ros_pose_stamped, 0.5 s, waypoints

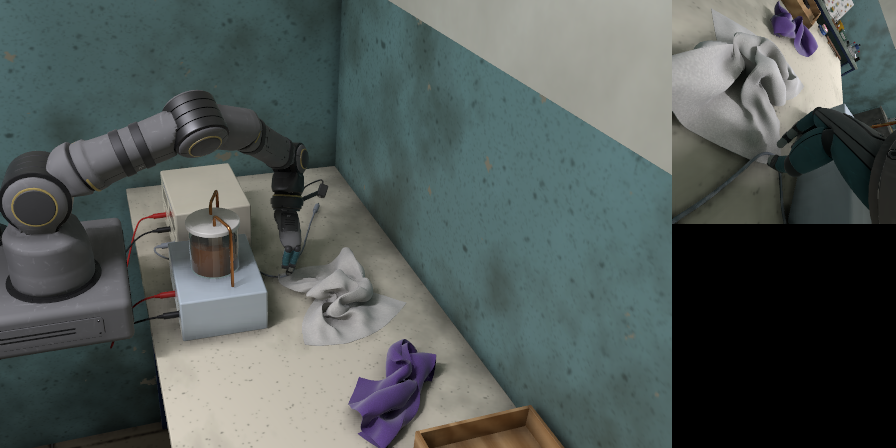R 486 102 31, -8 12 -99, -18 -98 -11, 7, tips 13 26 104, 13 53 105, 6 37 62. Base. Camera 178 -1083 836, 28 82 -50, 95 -30 4
pose: {position: {x: 0.4858, y: 0.1020, z: 0.0315}, orientation: {x: -0.993, y: 0.088, z: 0.047, w: 0.059}}
gripper: {position: 0.0069}
thumb: {thumb_x: 0.0125, thumb_y: 0.0256, thumb_z: 0.1043}
index: {index_x: 0.0128, index_y: 0.0530, index_z: 0.1051}
middle: {middle_x: 0.0056, middle_y: 0.0370, middle_z: 0.0620}
base: {forward: 0.0000, left: 0.0000, turn_left: 0.000}

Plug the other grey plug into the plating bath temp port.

pose: {position: {x: 0.4859, y: 0.1027, z: 0.0470}, orientation: {x: -0.993, y: 0.088, z: 0.048, w: 0.058}}
gripper: {position: 0.0070}
thumb: {thumb_x: 0.0126, thumb_y: 0.0249, thumb_z: 0.1042}
index: {index_x: 0.0126, index_y: 0.0538, index_z: 0.1050}
middle: {middle_x: 0.0056, middle_y: 0.0371, middle_z: 0.0621}
base: {forward: 0.0001, left: 0.0000, turn_left: 0.000}
